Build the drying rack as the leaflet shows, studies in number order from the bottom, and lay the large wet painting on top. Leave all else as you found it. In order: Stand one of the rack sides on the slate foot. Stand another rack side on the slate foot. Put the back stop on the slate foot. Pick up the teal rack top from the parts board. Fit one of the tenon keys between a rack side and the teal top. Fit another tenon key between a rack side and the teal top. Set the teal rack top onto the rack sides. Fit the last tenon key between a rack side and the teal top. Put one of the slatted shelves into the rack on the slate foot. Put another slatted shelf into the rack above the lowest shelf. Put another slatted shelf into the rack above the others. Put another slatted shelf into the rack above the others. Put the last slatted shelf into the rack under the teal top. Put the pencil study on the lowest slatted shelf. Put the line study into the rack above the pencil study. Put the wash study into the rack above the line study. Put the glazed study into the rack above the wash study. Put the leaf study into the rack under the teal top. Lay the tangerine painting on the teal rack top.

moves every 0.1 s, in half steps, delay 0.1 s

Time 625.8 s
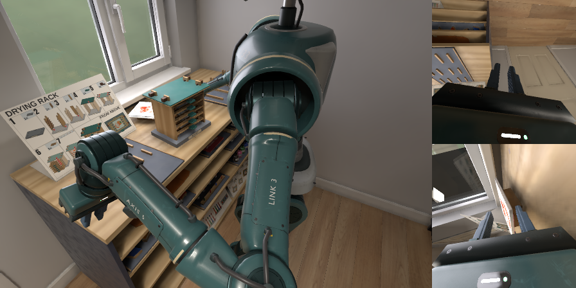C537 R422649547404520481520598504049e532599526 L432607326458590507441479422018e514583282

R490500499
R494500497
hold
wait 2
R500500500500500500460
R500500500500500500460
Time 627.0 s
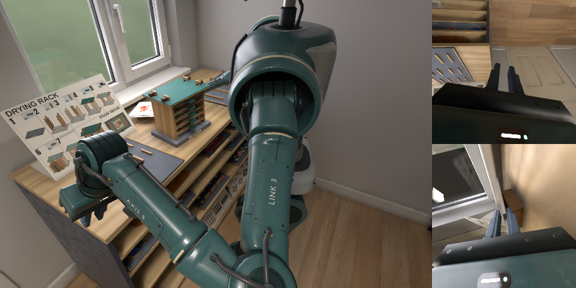C537 R420649547404520480520598504010e529599525 L432607326458590507441479422018e514583282

hold
R503506500503500497500
R503500500503500500500
R501488501502500504500
R501472501499500510500
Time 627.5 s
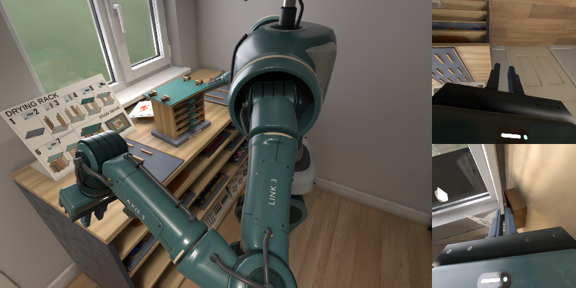C537 R420647547403517481517599503007e529600525 L432607326458590507441479422018e514583282

R499450501497500516500
R496434502494502519500
R492422503494506513500
R489410506495510506500
R485400508494512497500
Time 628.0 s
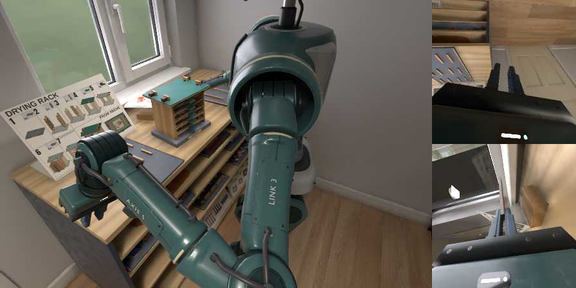C537 R419634547402506483506600500007e534598527 L432607326458590507441479422018e514583282

R482394511492516490500
R482392505491520489500
R484392497492526490500
R488396481494532495500
R494402465496540499500
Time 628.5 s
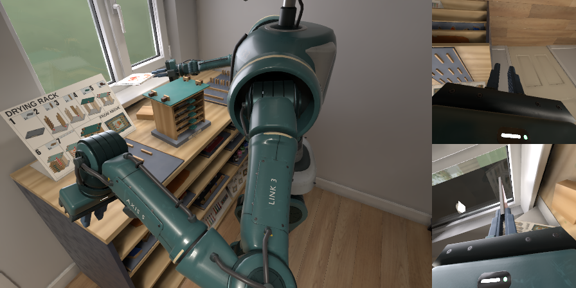C537 R415606549401513500513599492007e542583537 L432607326458590507441479422018e514583282

R505410450502544504500
R514416443506548508500
R523426439509548511500
R527436441513542512500
R526450448515534511500
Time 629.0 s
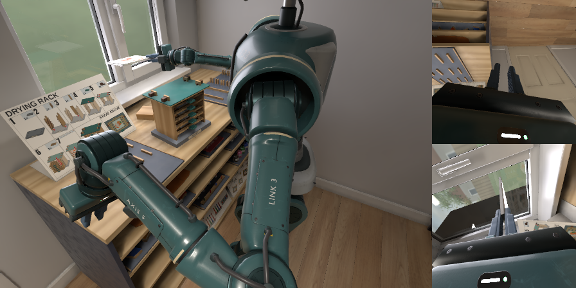C537 R416584537408511536507599489007e538595530 L432607326458590507441479422018e514583282

R521462457512526508500
R514474470509518505500
R508484480507512504500
R504492490
R501496496501502501500
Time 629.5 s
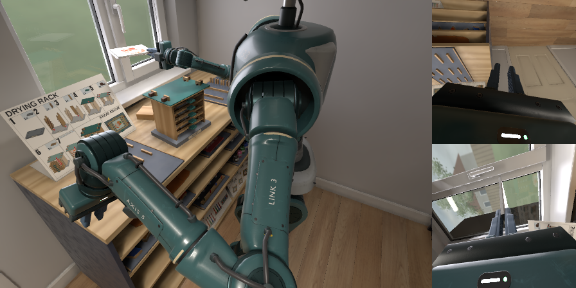C537 R423573526420500561499600499007e529603521 L432607326458590507441479422018e514583282

R501498499501502501500
hold
hold
R499500499500500500500
B499503498
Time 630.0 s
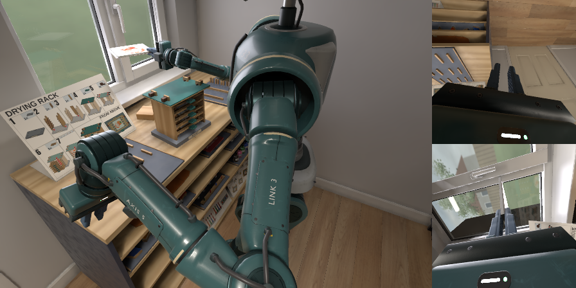C537 R423573525421499562499600500007e528604521 L432607326458590507441479422018e514583282

R500500500 B499506497
B498510495
B498513494
B497516492
B497519491
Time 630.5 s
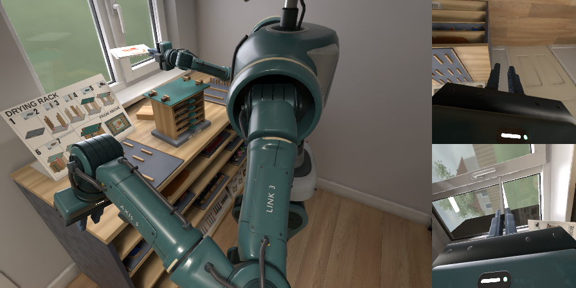C537 R424573523422500563499600499007e530604517 L431607324458590508440479423018e512583279

B496521490
B496524489
B495526487
B495529486
B494531485
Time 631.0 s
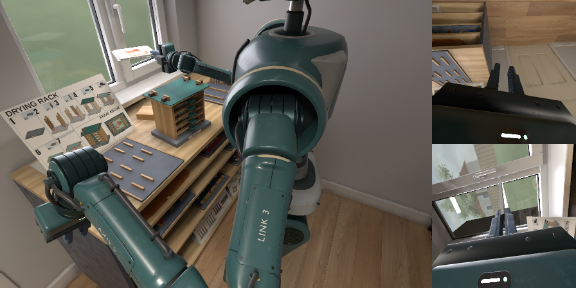C537 R430573515425500566499600500007e534604506 L427607316458590510437479426018e507583268

B494533484
B494535483
B494537482
B494538482
B494539481
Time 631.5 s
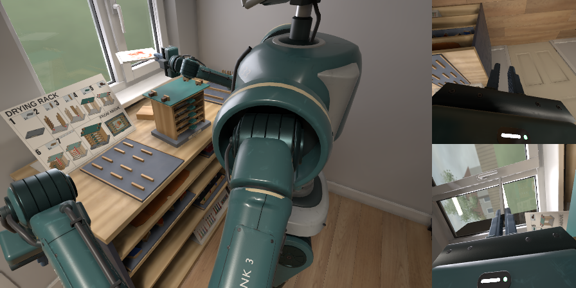C537 R436573505429500570499600500007e540604488 L422607306459590512432479429018e498583253

B494539481
B493539481
B493539481
B493540481
B494540481
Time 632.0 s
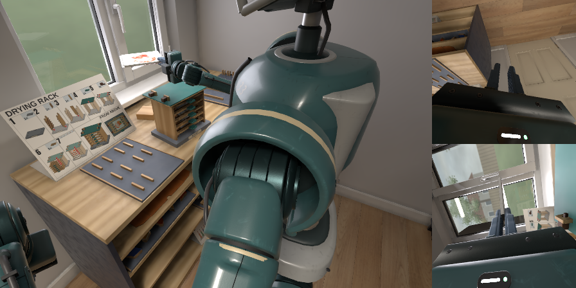C537 R443573490435499576499600500007e545604467 L413607292460590515427479435018e486583236

B494539481
B494538481
B493537482
B493536483
B494534483
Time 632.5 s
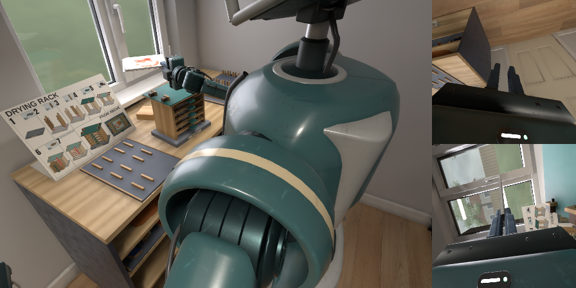C537 R448573476440500580499600500007e549604446 L405607281461590518423479440018e474583219

B495533484
B495531485
B495528487
B495525488
B496523489
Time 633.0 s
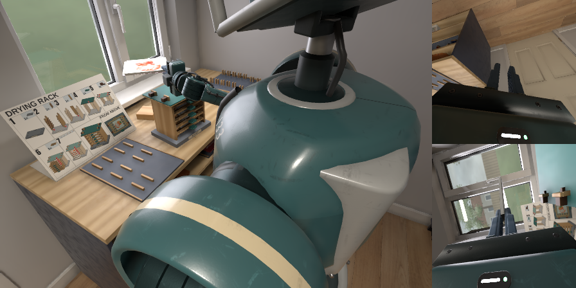C537 R452573465445499583499600500007e551604429 L398607273462590520420479445018e463583207

B497520490
B497517491
B497514493
B498512494
B499508496
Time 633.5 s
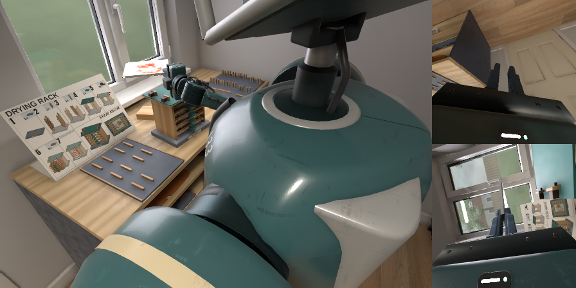C537 R454573458447500585499600500007e551604419 L394607268463590522418479447018e456583199

B499505498
hold
hold
hold
hold
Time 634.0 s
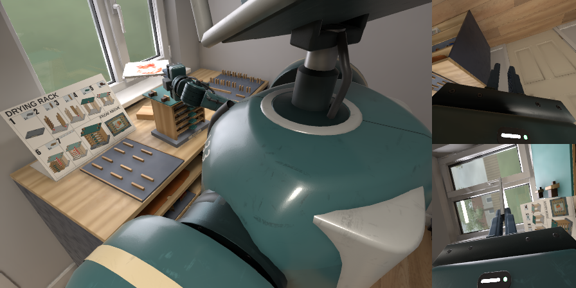C537 R454573457448500585499600500007e551604416 L393607267463590522417479448018e454583198

hold
R500500500
R503506503501506501500
R506514508500514500500
R512524514500524500500
R517532520501534501500
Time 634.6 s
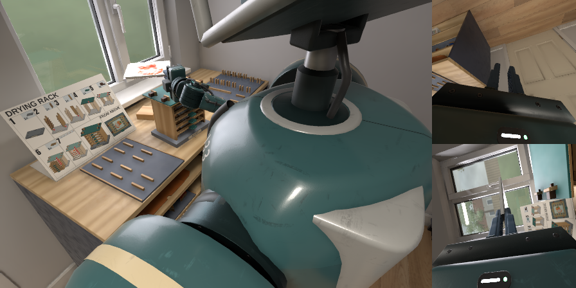C537 R455575458452500588499600500007e550605415 L393607267463590522417479448018e454583198

R524544527501546501500
R525550528500552500500
R527552527500552500500
R527550524500552500500
R525546520500546500500
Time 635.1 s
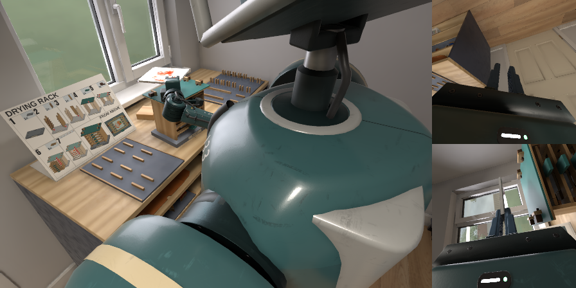C537 R461587465492500600499600500007e536611407 L393607267463590522417479448018e454583198

R522540517500540500500
R518532513500532500500
R513524509500524500500
R509516505501516501500
R504508504501510501500
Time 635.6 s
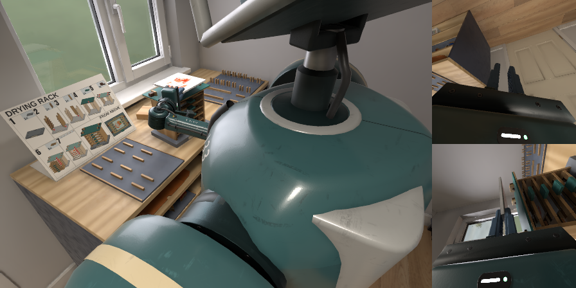C537 R466597469527500596499600500007e524611402 L393607267463590522417479448018e454583198

R503504503
hold
hold
hold
R499504499
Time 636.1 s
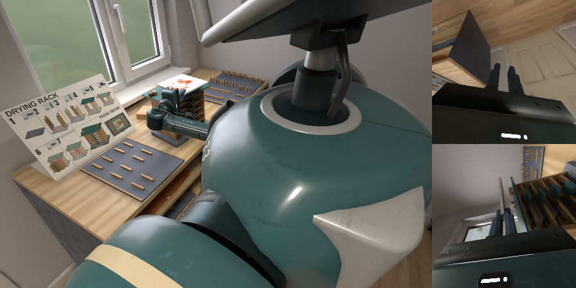C537 R467598470531500595499600500007e522610402 L393607267463590522417479448018e454583198

R497512500501502499500
R497522500
R497526500
R499528499
R500524500501500499500
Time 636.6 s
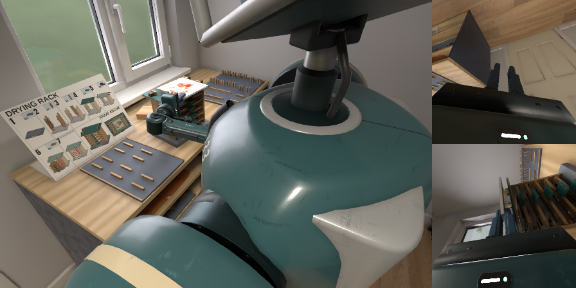C537 R466603470532500595499600501007e522611401 L393607267463590522417479448018e454583198

R500518500
R500510500500500500500
hold
hold
R500502500499500499533
hold
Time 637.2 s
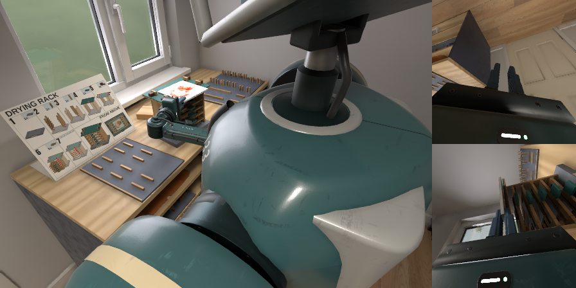C537 R466606470532499595500600501007e522612400 L393607267463590522417479448018e454583198

hold
hold
hold
hold
hold
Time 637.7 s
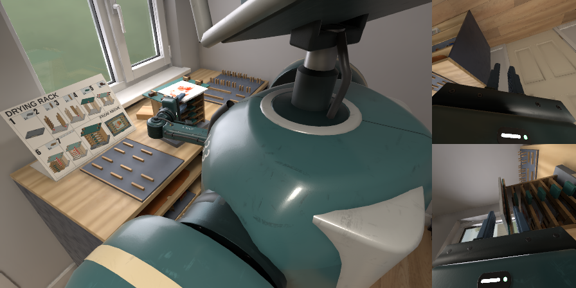C537 R466607470532500595500600500040e522612400 L393607267463590522417479448018e454583198

hold
R498500496
R495500487
R493500475e500502497
R494500462499498499500
R504498460492492490500
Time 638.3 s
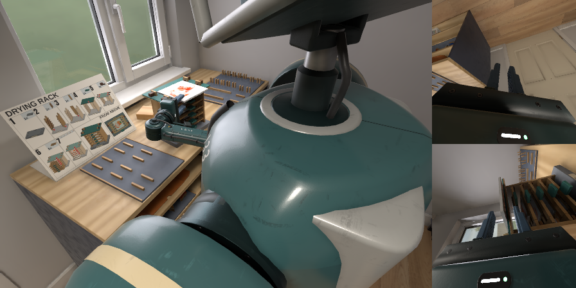C537 R466607467532500595500600500040e521612399 L393607267463590522417479448018e454583198

R521498465488484481500
R547498478482476470500
R572498495475466459500
R587494506472460450500
R593494511475458445500
